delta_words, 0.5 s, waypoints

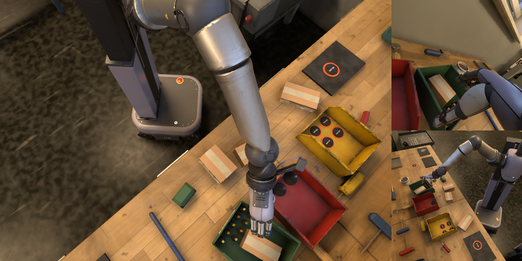R 177 638 -12, 26 94 -20, -20 -15 -97, 78, tips 12 -6 104, 18 85 105, 3 84 105, -11 85 103. Camera 772, 0 95 32, 100 0 0

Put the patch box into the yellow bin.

R left 10 down 30 away 185 tipnear 8 ccw 35 tipleft 9 open 2t500497500i500504500m500503500r500504500
